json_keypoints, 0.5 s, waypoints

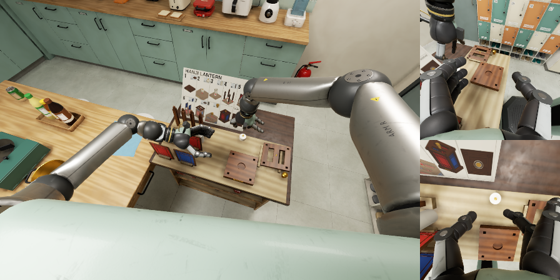R 651 -113 156, 24 -5 -97, -5 -100 4, 49, tips 0 -34 145, 23 100 132, 0 32 147, -23 100 132. L 470 47 256, 5 -94 -35, -100 -5 0, 84, tips 0 52 145, 23 -50 146, 0 -50 146, -23 -50 146. Base. Head 6 58. Camera 125 8 852, 52 5 -85, 10 -100 0
{"right": {"points": [622.1, -106.6, 272.2, 652.8, -78.0, 154.6, 649.6, -147.0, 157.3], "thumb": [0.0, -34.4, 144.9], "index": [23.0, 99.8, 131.7], "middle": [0.0, 32.4, 146.8], "ring": [-23.0, 99.8, 131.7]}, "left": {"points": [464.5, 159.8, 297.2, 418.4, 44.6, 255.9, 522.5, 50.1, 255.7], "thumb": [0.0, 51.6, 145.0], "index": [23.0, -50.3, 146.5], "middle": [0.0, -50.3, 146.5], "ring": [-23.0, -50.3, 146.5]}, "base": [0.0, 0.0, 0.000], "head": [0.097, 1.016]}

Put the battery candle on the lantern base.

{"right": {"points": [626.3, -116.1, 188.7, 659.6, -88.1, 71.6, 656.9, -157.3, 74.8], "thumb": [0.0, -34.7, 144.3], "index": [23.0, 102.6, 129.0], "middle": [0.0, 32.8, 146.9], "ring": [-23.0, 102.6, 129.0]}, "left": {"points": [464.4, 160.3, 297.2, 418.0, 45.1, 255.8, 522.6, 50.6, 255.7], "thumb": [0.0, 51.7, 144.9], "index": [23.0, -50.1, 146.5], "middle": [0.0, -50.2, 146.5], "ring": [-23.0, -50.2, 146.5]}, "base": [0.1, -0.1, 0.000]}
